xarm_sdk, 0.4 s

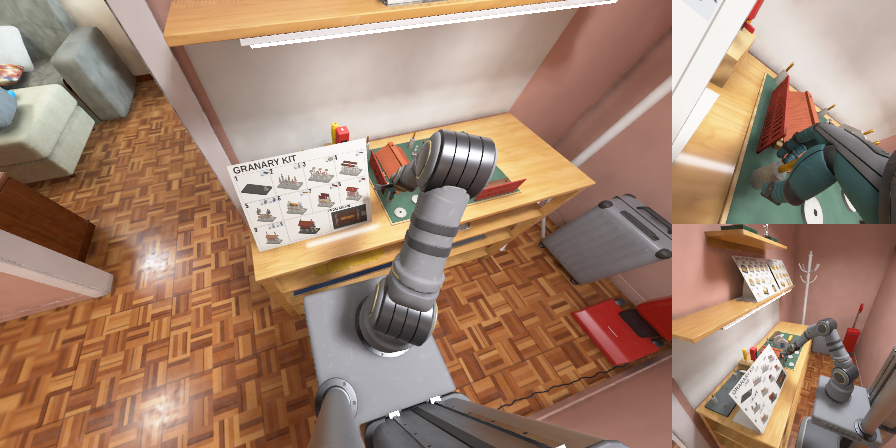R 487 -206 58, 0 0 -100, 90 -43 0, 35, tips 13 16 105, 18 63 106, 3 63 105. Base. Head -15 58. Camera 6 140 716, 51 -14 -85, -26 -97 0
arm.set_servo_cartesian([487.0, -205.5, 58.0, 179.9, -0.2, 64.7])
arm.set_gripper_position(366)
arm.move_thumb(12.6, 15.6, 104.7)
arm.move_index(17.7, 63.0, 105.6)
arm.move_middle(3.2, 62.9, 105.3)
base.move(0.0, 0.0, 0.0)
head.move(-15.0, 57.9)

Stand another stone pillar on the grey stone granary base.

arm.set_servo_cartesian([486.9, -205.3, 55.9, 179.8, -0.2, 64.7])
arm.set_gripper_position(289)
arm.move_thumb(12.6, 20.6, 104.7)
arm.move_index(17.7, 58.0, 105.6)
arm.move_middle(3.2, 58.9, 105.3)
base.move(0.1, -0.2, 0.0)
